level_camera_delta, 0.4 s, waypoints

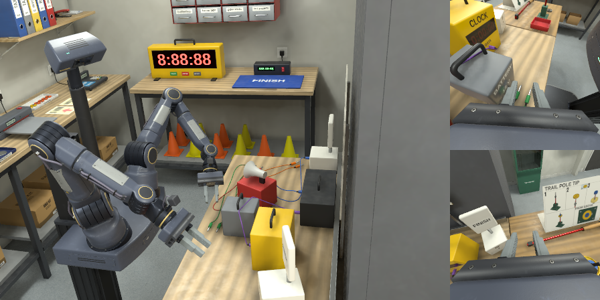R -125 806 1006, 75 57 -33, -41 0 -91, 32. L -137 1027 1596, 2 60 -80, -100 0 -3, 32. Base. Camera 1957, -3 45 89, 100 8 0

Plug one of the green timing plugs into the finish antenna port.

R500500500 L518549552501500500500 B500500500
